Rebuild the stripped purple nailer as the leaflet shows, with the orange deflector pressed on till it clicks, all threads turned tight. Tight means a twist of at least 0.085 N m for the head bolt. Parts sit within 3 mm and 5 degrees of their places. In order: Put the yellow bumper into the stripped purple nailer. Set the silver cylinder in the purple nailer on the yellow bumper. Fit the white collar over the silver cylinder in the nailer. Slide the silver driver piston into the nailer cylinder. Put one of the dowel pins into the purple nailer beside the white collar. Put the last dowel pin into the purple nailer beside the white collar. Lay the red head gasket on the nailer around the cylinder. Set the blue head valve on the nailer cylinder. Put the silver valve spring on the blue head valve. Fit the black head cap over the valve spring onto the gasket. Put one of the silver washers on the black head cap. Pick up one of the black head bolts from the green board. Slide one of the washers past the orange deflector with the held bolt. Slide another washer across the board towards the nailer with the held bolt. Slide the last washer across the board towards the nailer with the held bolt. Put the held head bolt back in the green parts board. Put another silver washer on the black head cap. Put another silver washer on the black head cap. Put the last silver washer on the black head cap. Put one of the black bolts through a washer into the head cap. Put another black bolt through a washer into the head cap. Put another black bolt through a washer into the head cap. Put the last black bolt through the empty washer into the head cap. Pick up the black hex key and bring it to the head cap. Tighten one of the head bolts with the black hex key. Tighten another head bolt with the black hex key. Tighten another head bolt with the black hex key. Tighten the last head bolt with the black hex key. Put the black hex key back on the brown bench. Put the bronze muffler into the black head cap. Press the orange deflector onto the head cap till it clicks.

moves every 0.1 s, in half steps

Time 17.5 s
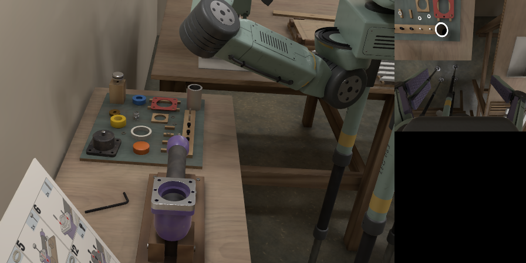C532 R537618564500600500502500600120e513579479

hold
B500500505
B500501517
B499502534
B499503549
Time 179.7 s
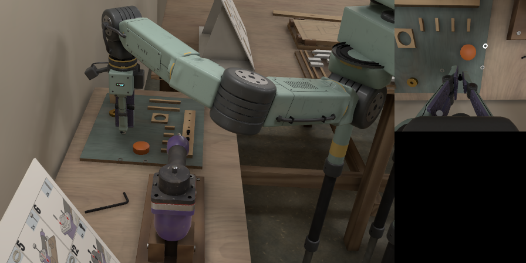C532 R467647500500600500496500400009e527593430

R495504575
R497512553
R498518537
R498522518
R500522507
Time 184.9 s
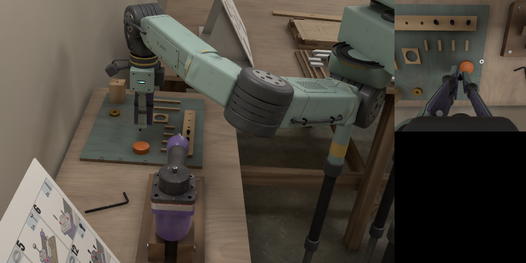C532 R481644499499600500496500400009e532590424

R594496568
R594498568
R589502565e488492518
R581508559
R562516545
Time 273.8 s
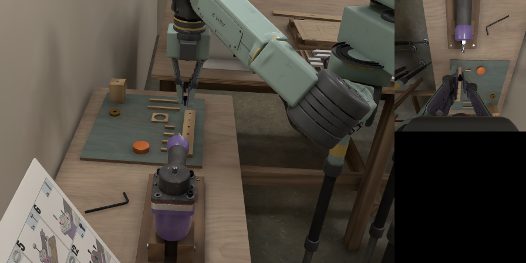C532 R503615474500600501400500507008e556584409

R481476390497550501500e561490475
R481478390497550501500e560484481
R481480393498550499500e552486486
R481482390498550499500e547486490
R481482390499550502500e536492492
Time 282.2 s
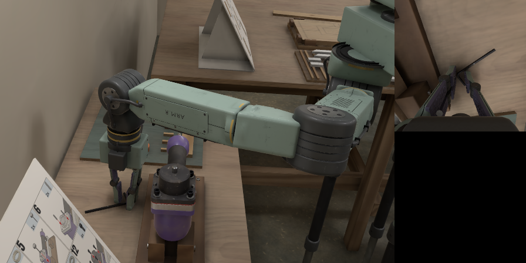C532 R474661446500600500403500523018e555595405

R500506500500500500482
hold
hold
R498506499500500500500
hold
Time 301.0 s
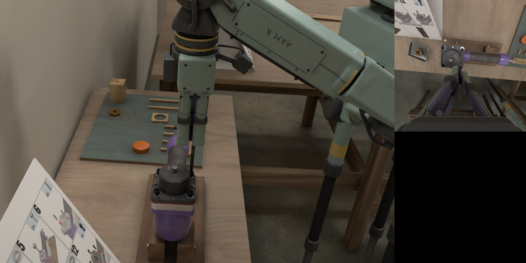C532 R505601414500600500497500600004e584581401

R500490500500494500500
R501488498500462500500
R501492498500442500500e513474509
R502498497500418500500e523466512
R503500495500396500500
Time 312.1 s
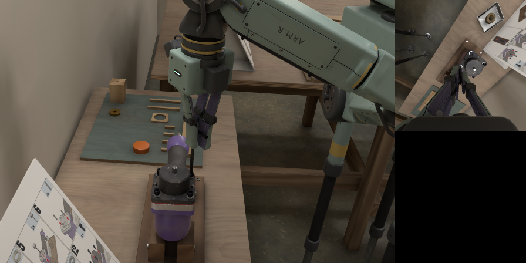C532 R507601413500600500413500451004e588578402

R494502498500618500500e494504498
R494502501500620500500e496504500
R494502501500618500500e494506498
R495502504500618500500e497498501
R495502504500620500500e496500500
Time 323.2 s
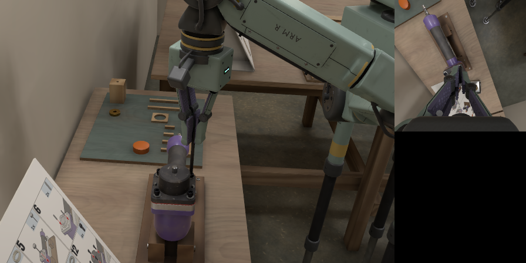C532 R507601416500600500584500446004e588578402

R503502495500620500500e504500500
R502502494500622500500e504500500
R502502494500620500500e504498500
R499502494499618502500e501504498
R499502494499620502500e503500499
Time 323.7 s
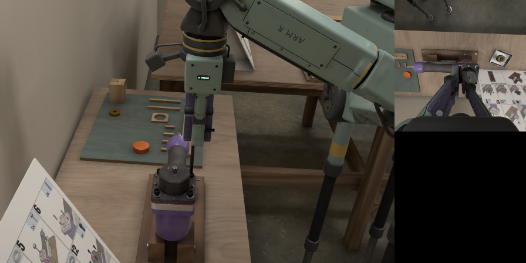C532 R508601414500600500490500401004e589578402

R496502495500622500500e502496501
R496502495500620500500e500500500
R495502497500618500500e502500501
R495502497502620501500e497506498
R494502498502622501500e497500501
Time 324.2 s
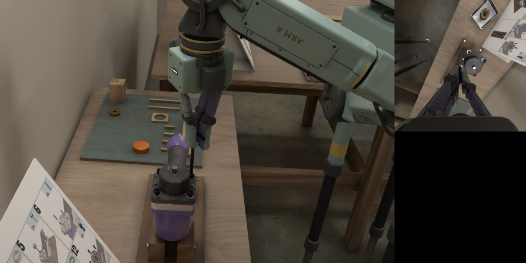C532 R507601413500600500407500464004e588577402

R493502500500622500500e496502500
R493502503500622500500e496502500
R495502504500618500500e496500500
R496502502500604500500e494498501
R498502503501580498500
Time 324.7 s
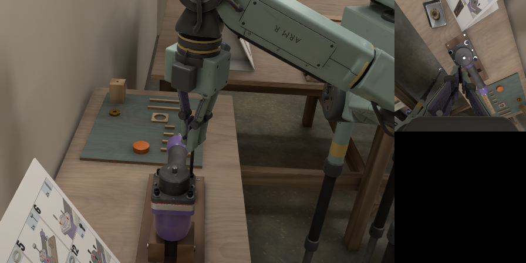C532 R505601413499600500419499558004e588577402

R499502502499550497500
hold
hold
hold
R502502501499484497500
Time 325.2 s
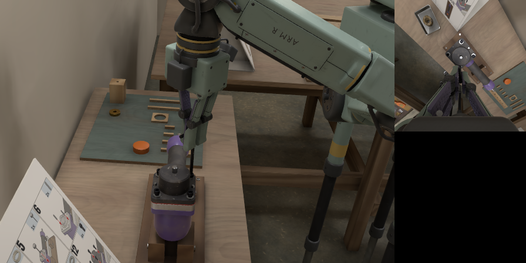C532 R505601413499600500426499568004e586579402

R503500499499464497500
R503494499500470500500
R502488501500484500500
R501488498500474500500
R503494495500448500500e514474511
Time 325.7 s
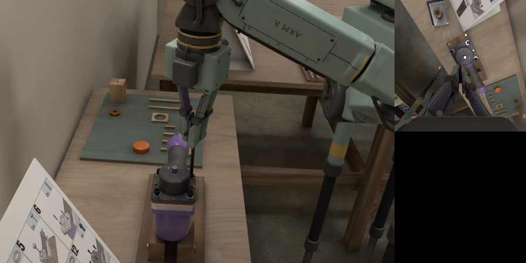C532 R506599413500600500410500544004e587575403

R508496491500418500500
R512494489500396500500e517486506
R513492484500382500500e510502499
R510494480502380501500e510500499
R509494479500380500500e508502498
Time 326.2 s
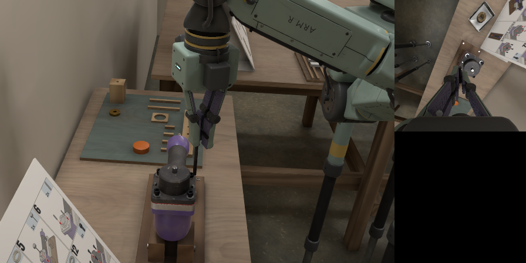C532 R508598409500600500414500449004e591572405

R506496480500382500500e504504498
R501500477500380500500e501504498
R497502475500380500500e499498502
R491500477500380500500e492496502
R484500480500382500500e486494503
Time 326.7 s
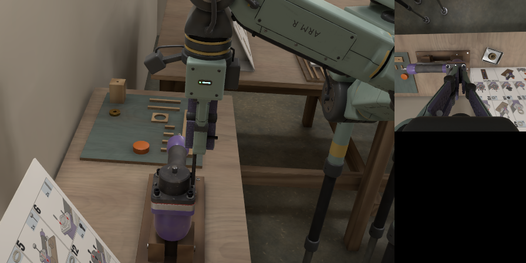C532 R508597403500600500506500400004e591572405

R476500482500380500500e477498502
R471500486500378500500e476490508
R469500492498382499500
R469500497498382499500e478474519
R468500498499382502500e472490510
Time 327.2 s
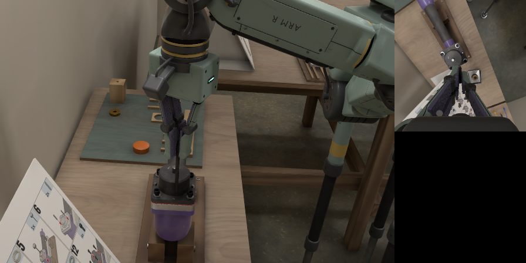C532 R500598400500600500592500462004e585568408

R466500497499380502500e470498507
R468500498500382500500e468502505
R470500502500384500500e470500507
R476500501500382500500e476504504
R480500501500384500500e483496508
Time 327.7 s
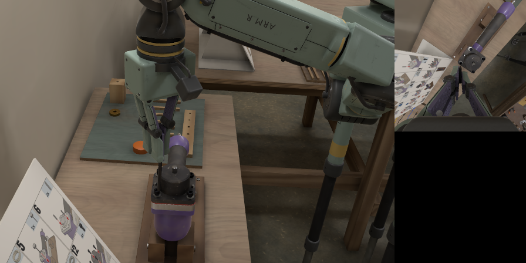C532 R492598400500600500577500564004e577568409

R486500500499410502500e492490509
R491498499499440502500
R496500500500468500500
hold
hold
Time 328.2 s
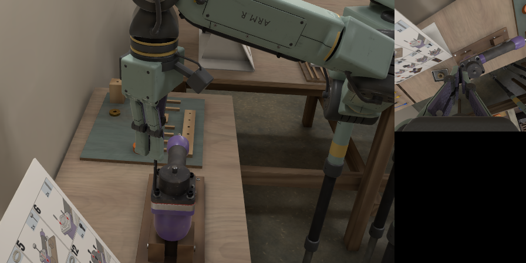C532 R490598400500600500547500588004e575566411

hold
R503502507500500500500
R505506510500498500500
R505508510
R504508505
R502508501
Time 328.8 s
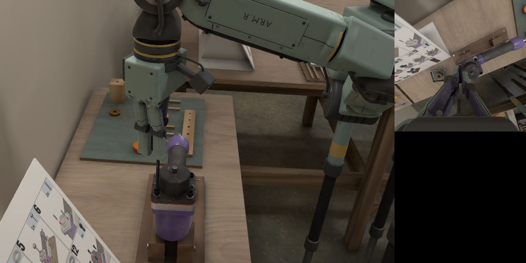C532 R491599402500600500546500589004e577566410

R500508500
hold
hold
R500502500
hold
R500502500500504500500
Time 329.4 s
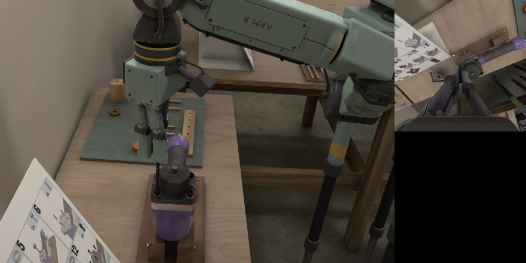C532 R491600402500600500546500589004e577566410

R502502501500528500500
R502502501501558498500
R503502502501586498500
R505502503500604500500
R505502503500614500500
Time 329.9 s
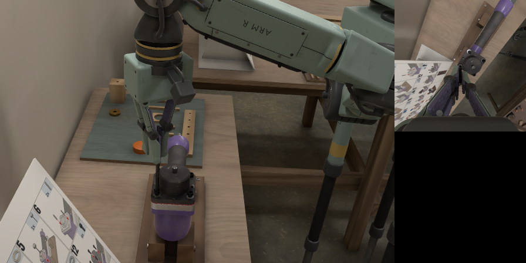C532 R492600403500600499592501539004e577570408

R506502502500614500500
R506502499501614498500
R506502499501616498500
R504502498500614500500
R505502496500616500500
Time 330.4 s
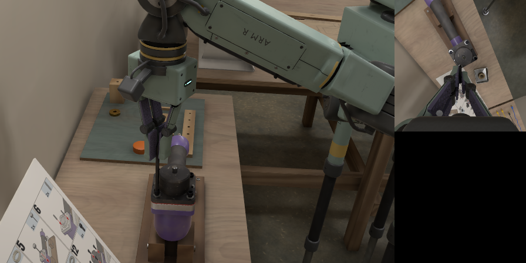C532 R493600402500600500579500439004e575577405

R503502495501614498500e502508497
R503502495500616500500
R502502497500612500500e501502498
R500502496500614500500e502496501
R499502494501612498500
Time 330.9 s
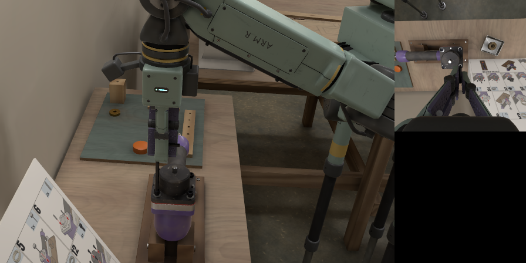C532 R494600401500600500486500401004e576578404

R499502494501614498500e496502500
R496502495500616500500e499498502
R497502498500614500500
R495502497500614500500e494500501
R494502498501614498500e496496502
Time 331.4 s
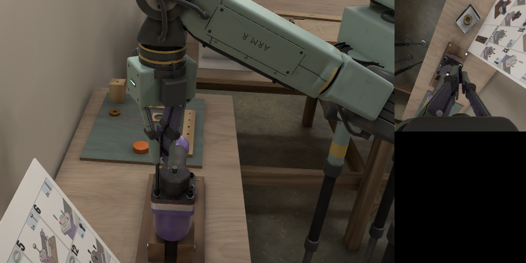C532 R493600400500600500407500464004e575578404

R496502500500614500500
R494502501500614500500e496498502
R494502501500618500500
R495502504500616500500
R495502504501616498500e489510498
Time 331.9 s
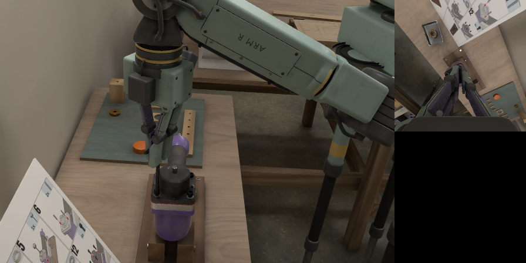C532 R492600400500600499423500564004e573579404

R495502504501612498500
R497502505500594500500e497502501
R500500504500570500500
R501494503502532501500
R500490500503492499500
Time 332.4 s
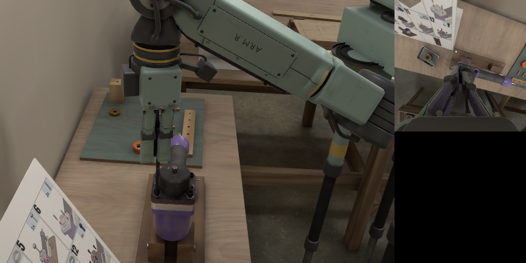C532 R491600401500600500473500596004e572580404

R501488498500464500500e503480507
R501492498500444500500
R502498497500418500500
R503500495500394500500
R505500496500382500500
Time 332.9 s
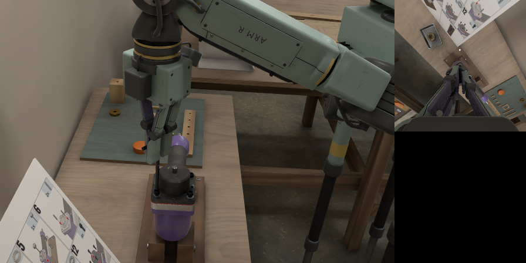C532 R492599400500600500417500556004e573575406

R507498497500380500500
R506500499500380500500
R506500502500382500500e513484506
R506500502500382500500
R506498502500382500500
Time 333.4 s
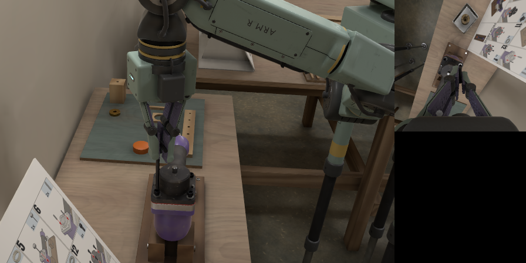C532 R493598400500600500412500452004e577570408

R505500503500382500500e511482509
R502500504500380500500e507492504
R502500504502382501500e502506497
R501500506502384501500e504502498
R501500506500382500500e499504497
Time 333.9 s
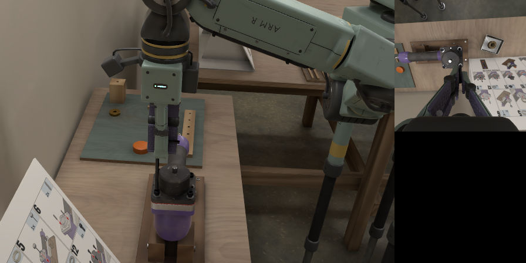C532 R494598401500600500503500400004e579568409

R498500506500382500500
R497500505500380500500e496502500
R497498505500380500500
R495500504500382500500e496496502
R496500502500382500500e494504498
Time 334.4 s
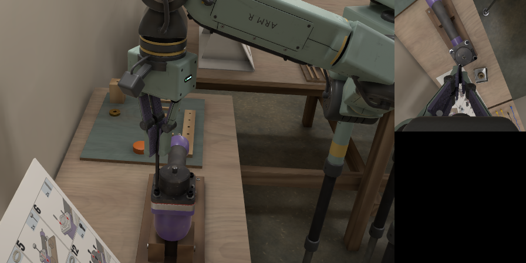C532 R493598403500600500590500457004e578568409

R494500501500382500500e493504500
R494500501500380500500e493502500
R494500501500384500500e494500501
R495500497502386501500e496502500
R497500498502412501500e495508497
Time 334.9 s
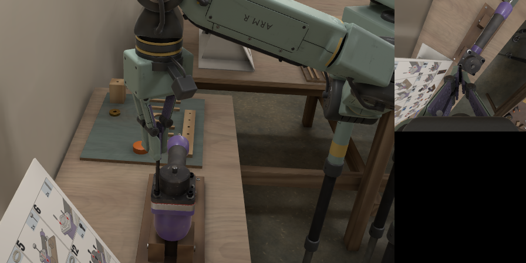C532 R492598402500600500586500551004e577568409

R498502499500440500500
R498506499500468500500
R500506500
R501508498
R500508500
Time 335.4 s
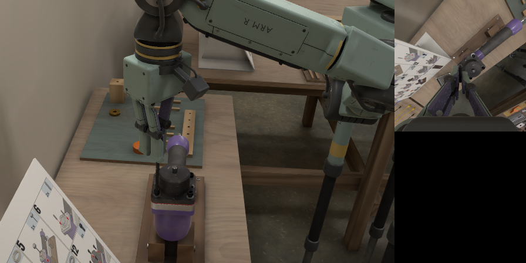C532 R491600402499600500568501573004e577569409

R500506500
hold
R500506500501500498500
hold
R500506500501506498500
R502504501501530498500
R502502501501560498500
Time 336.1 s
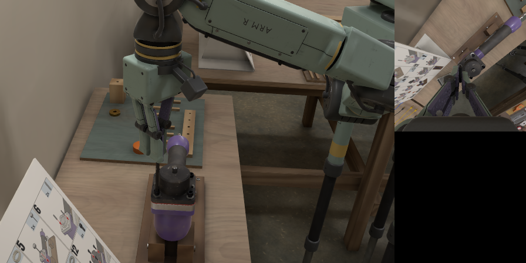C532 R491600402499600500575500567004e576569408

R503502502500588500500
R506502502500610500500
R507502500500616500500
R506502499500618500500
R506502499500620500500
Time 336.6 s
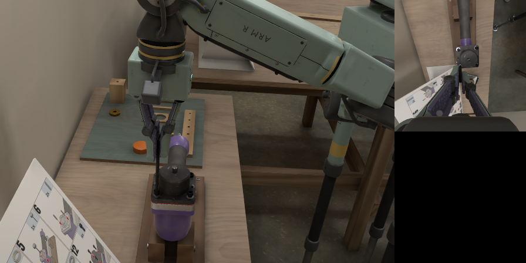C532 R493600403500600500597500477004e575575405

R504502498500618500500
R503502495500618500500e502506497
R503502495500620500500
R502502494500618500500e503500499
R500502496500618500500e502498501
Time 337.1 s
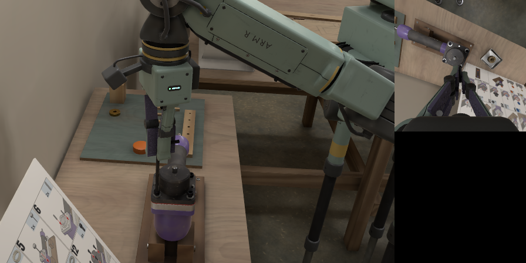C532 R494600402500600500525500403004e575578404

R499502494500618500500
R498502496500618500500e500500500
R496502495500620500500
R495502497500620500500
R495502497502620501500e492512497
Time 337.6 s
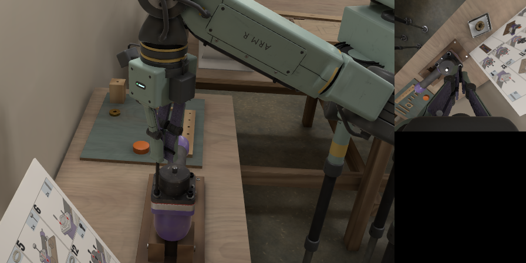C532 R493600400500600499425500434004e574579404

R494502498502618501500e496502500
R494502501502620501500e496502500
R493502503500620500500e494502501
R493502503500618500500e494502501
R495502504501620498500e494502501
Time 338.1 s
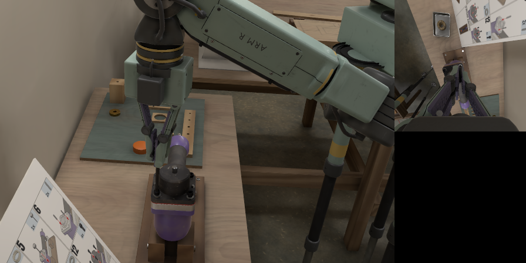C532 R492600400500600499407500536004e573579404

R495502504501620498500e494502501
R497502505501616498500e497502501
R498502506501600498500
R500500504501574498500e499500502
R501496503501532498500
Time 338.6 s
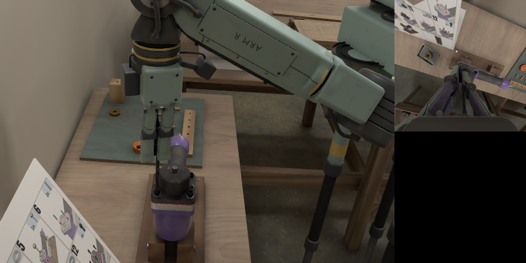C532 R491600401500600499474500597004e572579404

R502490501503492499500
R503488499500464500500
R503492499500444500500
R502498497500418500500
R503500495500394500500
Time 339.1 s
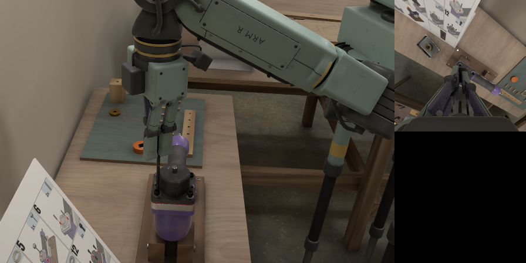C532 R491598401500600500440500580004e573577405

R503498495500384500500e515474510
R505498496500382500500
R506500499500380500500e513484506
R506500502502380501500
R504500500502382501500
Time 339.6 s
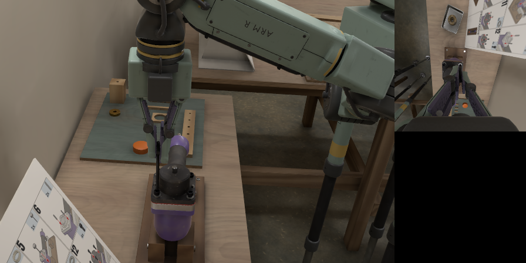C532 R493598400500600500401500484004e576571407

R506498502500382500500
R505500503500382500500e508488505
R504500505500380500500e506494502
R502502504500382500500e502502497
R501500506500382500500
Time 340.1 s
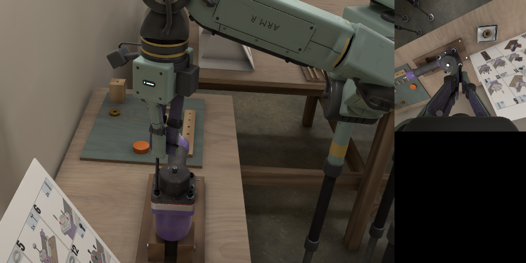C532 R494598401500600500468500405004e578568409

R500500507500380500500e502494504
R500498504500382500500e498508496
R497500505500380500500
R497502505500384500500e496504500
R497500505500380500500
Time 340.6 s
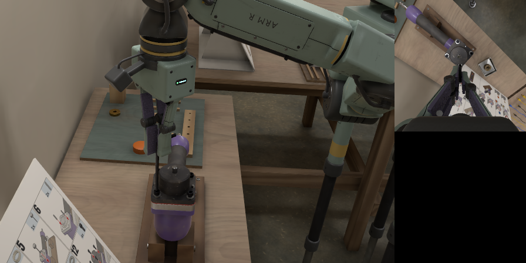C532 R493598402500600500570500428004e578568409

R496500502502380501500e495506497
R494498501500382500500e494500501
R493500500500380500500e492506497
R493500500500380500500
R497500498500384500500e496498502
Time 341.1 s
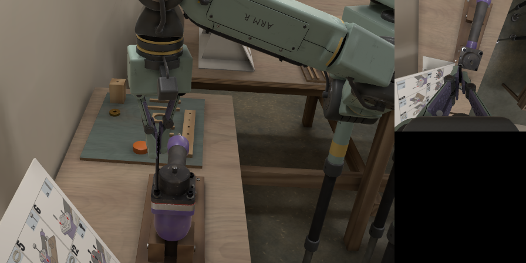C532 R492598403500600500595500530004e577568409

R497500498500412500500e495510497
R497500498500440500500
R498504499500470500500
R500508500500490500500
R502510501
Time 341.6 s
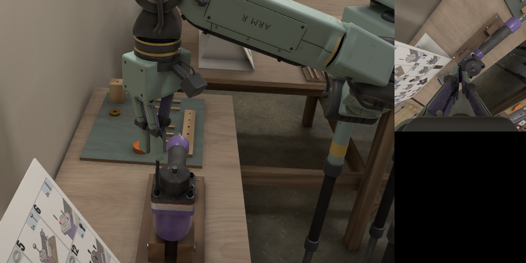C532 R491599402500600500570500571004e576568409

R500508500
hold
R500502500
hold
hold
R502502501500528500500
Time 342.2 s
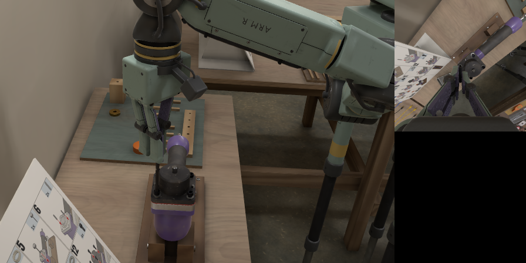C532 R491600402500600500572500570004e576569409

R503502502500560500500
R504502500500590500500
R504502500501608498500
R506502499501616498500
R506502499500618500500
